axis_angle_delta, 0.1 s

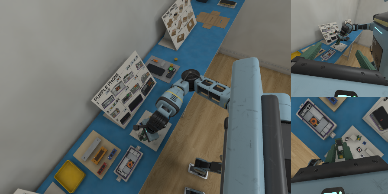R 489 -95 935, 35 24 -90, 65 -76 5, 24. L 341 329 1188, 29 -94 -16, -95 -26 -15, 110. Base. Camera 337 77 1760, 24 -44 -87, -95 -31 -10

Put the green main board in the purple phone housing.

right position: 2.0 4.5 0.1; rotation: 0.05 -0.18 0.98 9.6; gripper: 2.1
left position: 0.0 0.0 0.0; rotation: -0.78 -0.63 0.06 0.1
base: 0.0 0.0 0.0
